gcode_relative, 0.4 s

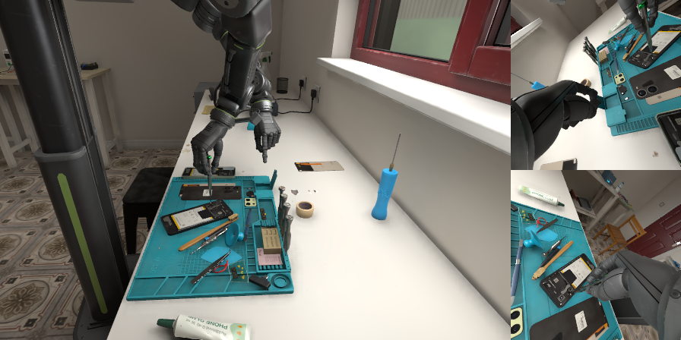R 254 -232 858, -1 2 -100, -88 -48 0, 3, tips 13 31 105, 20 46 105, 6 48 106, -8 34 52, -18 34 47. L 421 -119 842, -6 0 -100, -13 99 1, 0, tips 28 -65 79, 24 -89 104, 5 -33 54, -8 -32 49, -18 -31 46. Base. Camera 189 -866 1180, 25 86 -45, 96 -26 2

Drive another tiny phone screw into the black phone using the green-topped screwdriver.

T1 G91 G1 X0.0 Y0.0 Z0.0 A0.0 B0.0 C0.0 S0.0
